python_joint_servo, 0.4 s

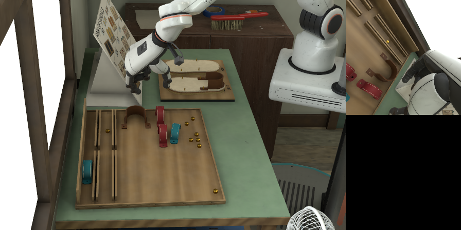R joints -51 34 83 -52 68 19, 536 419 118, -11 -46 -88, 91 31 -27, 46, tips 21 20 177, 21 113 178, 9 62 105, -14 57 94, -30 56 84. Torso joints 533. Base. Camera 86 1765 923, 23 -81 -54, -96 -29 4
arm.servo_j([-0.884, 0.592, 1.445, -0.913, 1.186, 0.339])
arm.gripper.move(0.046)
arm.move_thumb(0.021, 0.020, 0.177)
arm.move_index(0.021, 0.113, 0.178)
arm.move_middle(0.009, 0.062, 0.105)
arm.move_ring(-0.014, 0.057, 0.094)
arm.move_little(-0.030, 0.056, 0.084)
torso.move(0.533)
base.move(0.000, 0.000, 0.000)

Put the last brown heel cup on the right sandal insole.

arm.servo_j([-0.929, 0.651, 1.488, -1.109, 0.967, 0.881])
arm.move_little(-0.030, 0.056, 0.085)
